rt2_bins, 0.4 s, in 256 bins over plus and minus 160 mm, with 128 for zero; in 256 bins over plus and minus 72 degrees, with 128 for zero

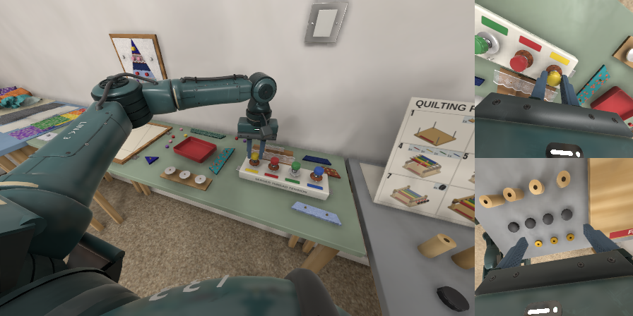R 314 -475 141, 0 0 -100, 0 -100 0, 110. L 512 119 82, 0 0 -100, -24 97 0, 26. Base. Head 21 40. Camera 109 30 405, 72 27 -64, 35 -94 0

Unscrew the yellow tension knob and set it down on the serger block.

0 128 128 128 128 128 128 0 128 128 128 128 128 212 219 128 128 128 128 128
